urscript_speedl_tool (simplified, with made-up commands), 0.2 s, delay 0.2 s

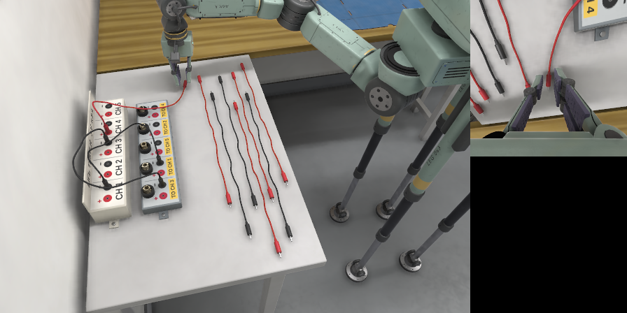R -165 727 879, 1 100 0, -100 1 -1, 20. Base. Camera 772, 0 79 61, 100 0 0

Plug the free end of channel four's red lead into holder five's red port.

speedl(in_tool([-0.004, 0.003, 0.063, -0.01, 0.00, 0.14]), a=5)
rq_move(213)
set_base([0.000, 0.000, 0.00])
